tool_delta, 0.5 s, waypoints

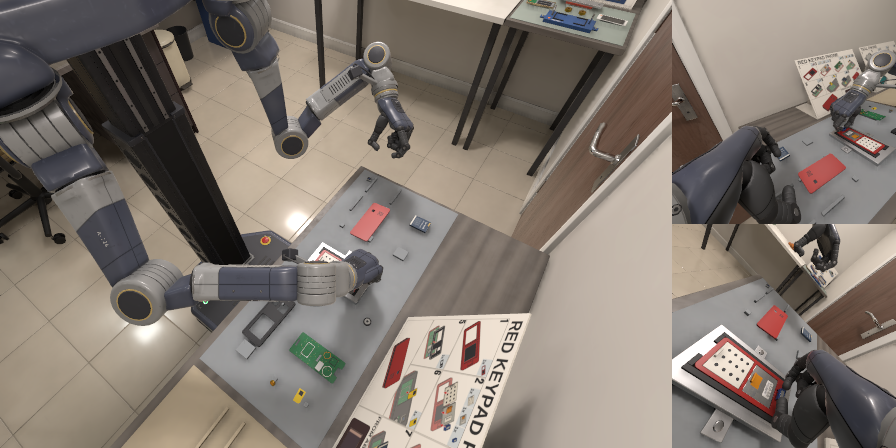R 42 716 334, 14 99 -2, 59 -7 80, 4, tips 18 33 107, 18 59 108, 7 45 63, -10 43 55, -22 42 51. L 112 599 625, -25 85 -47, -67 20 71, 27, tips 16 -18 107, 16 -76 107, 6 -43 74, -10 -41 66, -21 -40 60. Base. Camera 736, -1 82 57, 100 2 0

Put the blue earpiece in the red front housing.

R504497503508514500496t501510495i502490495m500500500r500500500l501500501 L501500500500500500501t500500500i500500500m500500500l500500499 B500500500
